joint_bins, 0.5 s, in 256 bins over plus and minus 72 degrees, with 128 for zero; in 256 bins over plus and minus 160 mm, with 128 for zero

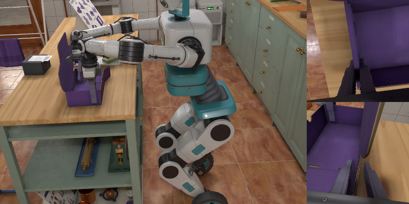R joints 79 31 -79 60 -49 67 -71, 593 -46 29, -1 82 -57, 100 -1 -3, 30. L joints 115 37 -114 99 -72 79 56, 474 182 30, 2 0 -100, 1 -100 0, 9. Torso joints 211. Base. Camera 253 1517 762, -3 -87 -50, -100 6 -4

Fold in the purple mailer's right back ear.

136 141 129 131 131 138 145 61 127 127 128 127 128 128 128 0 128 128 128 128
